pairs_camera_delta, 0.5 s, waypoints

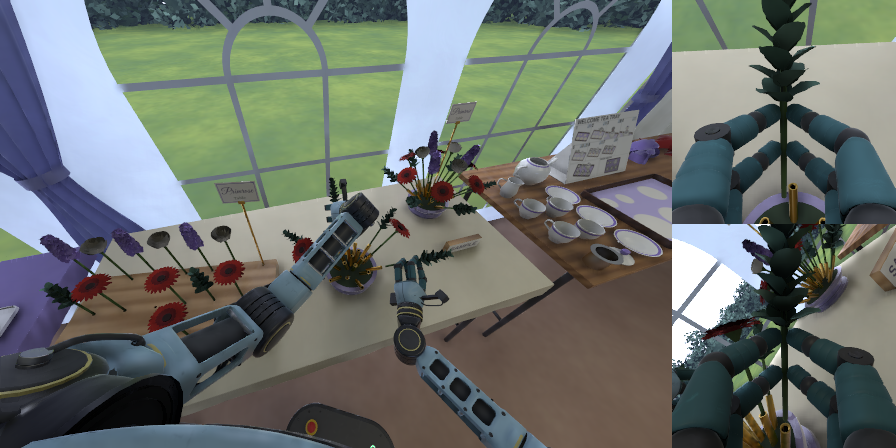R 214 111 641, 24 -70 67, 60 65 47, 2, tips 19 -9 131, 19 9 131, -19 10 131, -19 -9 131. L 4 -40 739, -24 -5 97, 96 -15 23, 2, tips 19 9 131, 19 -10 131, -19 -9 131, -19 9 131. Base. Camera 681, 0 -69 -72

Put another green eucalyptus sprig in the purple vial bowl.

R: position x=+0 y=+0 z=-1 rotation rx=+0.0 ry=+0.0 rz=-0.1 grip=-2 thumb thumb_x=+0 thumb_y=+3 thumb_z=-2 index index_x=+0 index_y=-7 index_z=-3 middle middle_x=+0 middle_y=-4 middle_z=-2 ring ring_x=+0 ring_y=+5 ring_z=-2 | L: position x=-1 y=-1 z=+42 rotation rx=-8.4 ry=+3.7 rz=-3.8 grip=-2 thumb thumb_x=+0 thumb_y=-3 thumb_z=-2 index index_x=+0 index_y=+6 index_z=-2 middle middle_x=+0 middle_y=+5 middle_z=-2 ring ring_x=+0 ring_y=-5 ring_z=-2 | base forward=+0 left=+0 turn_left=+0.0
